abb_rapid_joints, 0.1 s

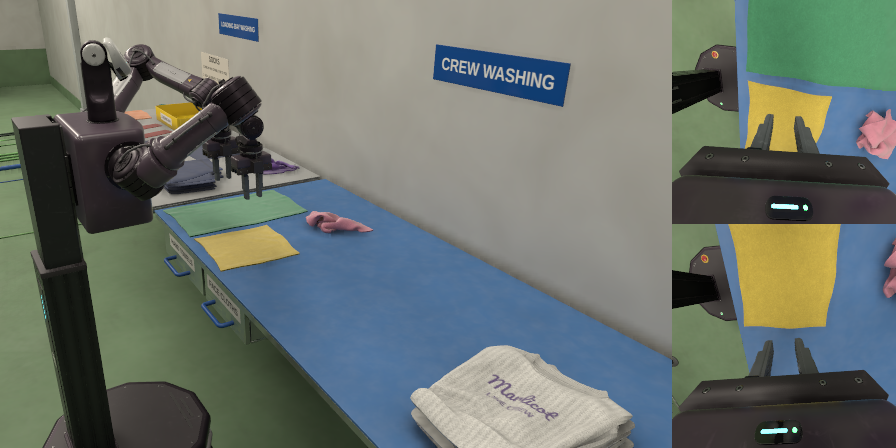R joints 134 29 -117 113 -72 33 80, 427 -110 1036, 1 0 -100, 100 1 1, 30. L joints 134 28 -117 113 -71 33 82, 426 102 1034, 0 0 -100, 100 1 0, 30. Torso joints 688. Base. Camera -291 -1575 1629, 53 75 -39, 82 -57 2
T_ROB_R: MoveAbsJ [134.4,29.5,-117.1,113.3,-71.9,32.8,79.6], vmax, fine, tool0;
T_ROB_R: g_MoveTo 30.3;
T_ROB_L: MoveAbsJ [134.4,28.2,-117.4,113.2,-70.8,33.2,81.9], vmax, fine, tool0;
T_ROB_L: g_MoveTo 29.6;
Set_torso [688.2];
Set_base [0.0,0.0,0.0];

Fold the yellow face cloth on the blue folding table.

T_ROB_R: MoveAbsJ [131.0,30.2,-118.5,114.1,-70.2,28.6,80.9], vmax, fine, tool0;
T_ROB_R: g_MoveTo 45.3;
T_ROB_L: MoveAbsJ [130.6,26.8,-118.6,112.0,-68.6,29.5,81.4], vmax, fine, tool0;
T_ROB_L: g_MoveTo 44.6;
Set_base [-0.1,0.2,0.0];
